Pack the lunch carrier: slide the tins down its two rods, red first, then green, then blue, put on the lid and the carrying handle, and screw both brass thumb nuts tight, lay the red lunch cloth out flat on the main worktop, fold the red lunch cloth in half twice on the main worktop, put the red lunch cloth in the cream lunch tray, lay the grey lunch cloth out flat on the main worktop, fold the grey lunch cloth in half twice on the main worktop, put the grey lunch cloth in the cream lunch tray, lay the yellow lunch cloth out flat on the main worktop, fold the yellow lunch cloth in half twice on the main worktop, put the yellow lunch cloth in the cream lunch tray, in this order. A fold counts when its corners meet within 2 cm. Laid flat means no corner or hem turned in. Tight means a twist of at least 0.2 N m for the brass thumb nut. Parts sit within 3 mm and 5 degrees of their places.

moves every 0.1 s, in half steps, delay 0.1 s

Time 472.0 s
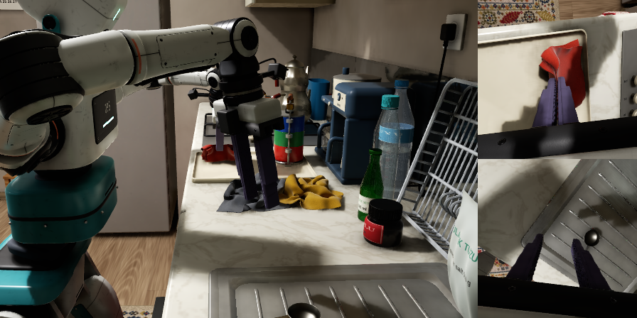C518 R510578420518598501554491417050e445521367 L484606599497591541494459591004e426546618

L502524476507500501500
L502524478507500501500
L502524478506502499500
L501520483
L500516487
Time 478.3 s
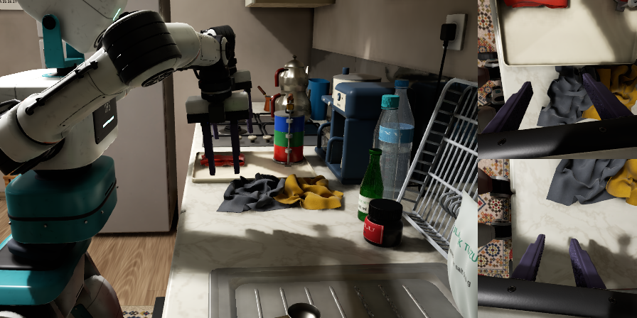C518 R492586481509599513600492499043e468515399 L497581549513599504598487517088e444531605

R496502517503490500500 L507500485498518499500
L503500493498510499500e500494497
L501500498498504499503
R500498500 L500498500500500500500
hold
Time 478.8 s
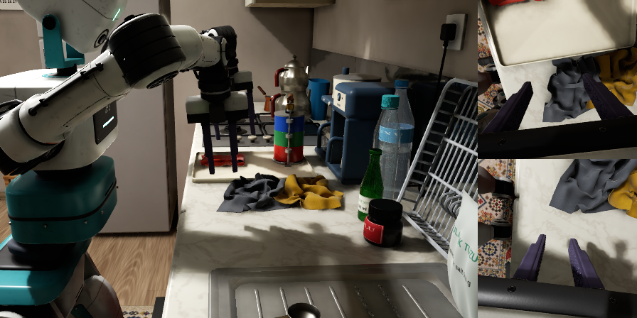C518 R491586484508599514600492504040e469515401 L498581547514599501599486506088e444531604

L500500500
hold
hold
hold
R499506507499502502500
R498514519497504500500
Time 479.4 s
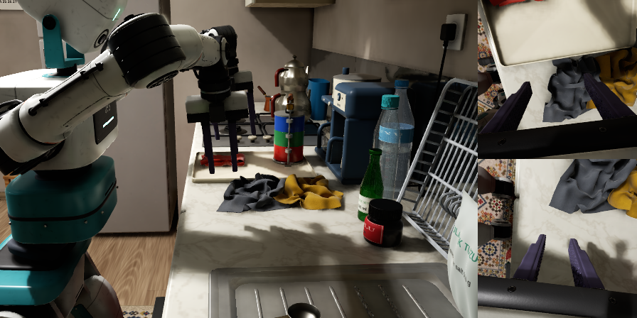C518 R491586484508599514600492504040e469515401 L498581547513599501599487506091e444531604

R497522529496508502500
R496526533495512503497e511494550
R495528535493514505500
R496530533493512502500
R496532530493512502500
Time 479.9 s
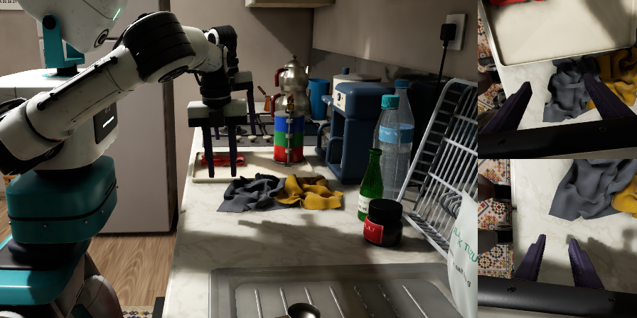C518 R491592491506599509600494496040e472515412 L498581547513599501599487506091e444531604

R499532527495512503496
R498534524495512503500
R497536523495512503500
R498536522496514502500
R499536517496512502500
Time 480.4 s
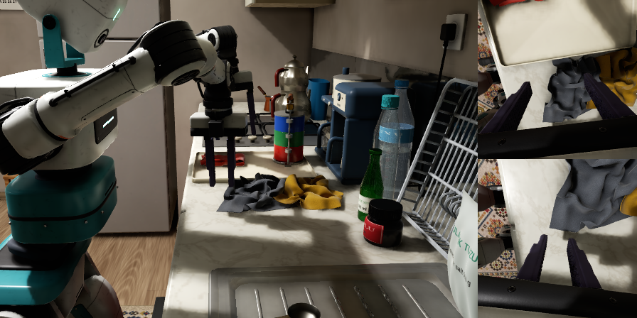C518 R490601499503600502599497484035e475518425 L498581547513599501599487506091e444531604

R499538514496506502500
R500540513
R500542510500502500500
R501540508
R499534507
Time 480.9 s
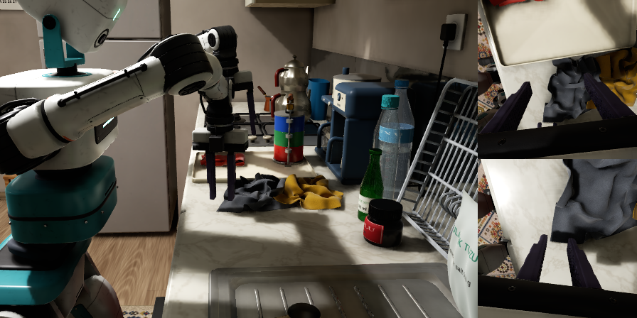C518 R490612503502600499598498478035e477523432 L498581547513599501599487506091e444531604

R499524504
R499514502
hold
hold
hold
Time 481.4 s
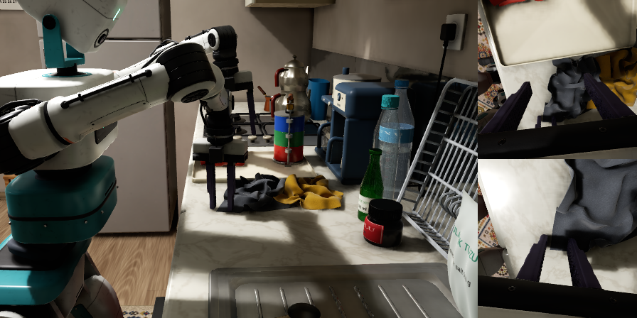C518 R489618504502600499598498478035e478526434 L498581547513599501599487506091e444531604

hold
R500504500
R500506500
R500506500
R500506500
hold
R500506500500500500494
hold
R500508500
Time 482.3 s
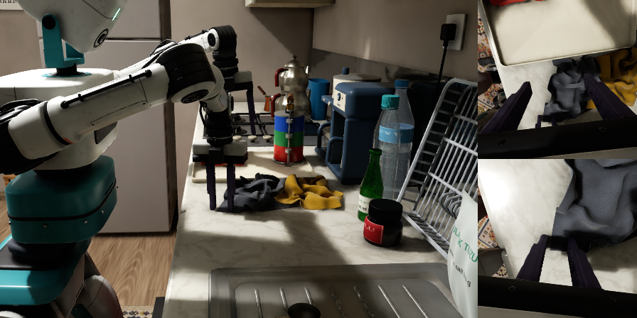C518 R489618504502600499597497478035e478526434 L498581547513599501599487506091e444531604

hold
R498506499
hold
R498506499500500503494
hold
R497508500
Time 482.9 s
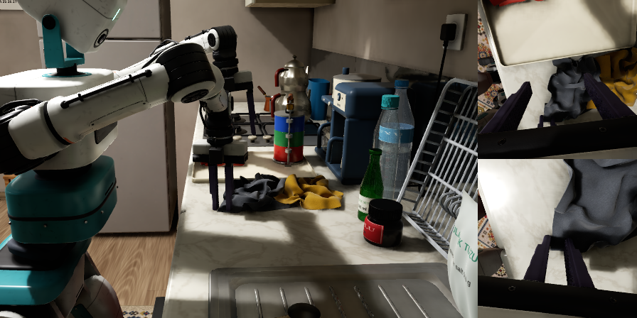C518 R490618503503600499597497478024e478526434 L498581547513599501599487506091e444531604

hold
R497506500500498500494
hold
R497508500
hold
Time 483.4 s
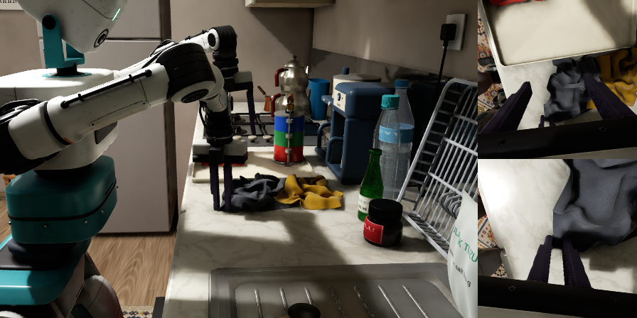C518 R490618503503600499598497479018e478526434 L498581547513599501599487506091e444531604

R497506500500500503495
hold
R498508499
hold
R497508500499500502493
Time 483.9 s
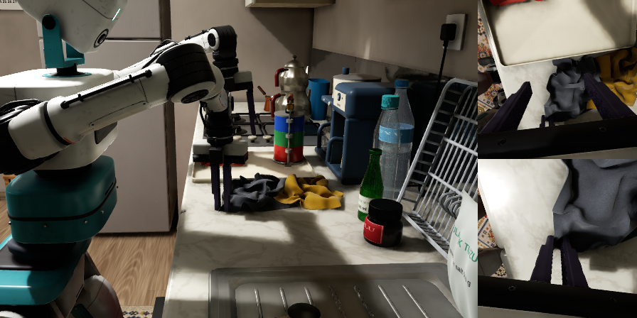C518 R490618504503600500598497479013e478526433 L498581547513599501599487506091e444531604

R497506500499500502493
hold
R498508499502500501500
hold
hold
